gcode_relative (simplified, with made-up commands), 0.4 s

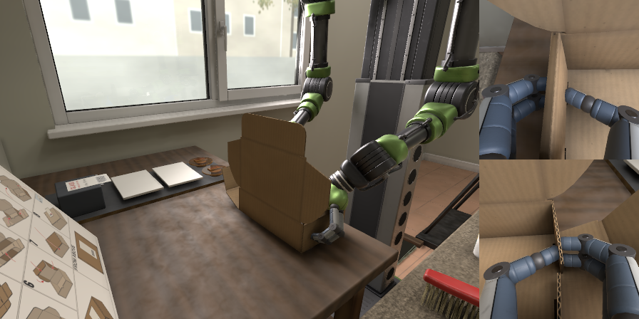R 489 -84 44, 86 -3 -51, 1 -100 6, 0, tips 0 -6 129, 12 7 129, -12 8 129. L 500 166 24, 69 17 -70, 1 -97 -22, 3, tips 0 13 126, 12 -9 131, -12 -6 128. Base. Camera 926 486 410, -54 -77 -34, -82 58 -2

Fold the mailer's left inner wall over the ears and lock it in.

T1 G91 G1 X-0.3 Y0.1 Z0.2
T2 G91 G1 X2.4 Y-2.8 Z10.3 A3.2 B1.1 C-0.3 S0.1
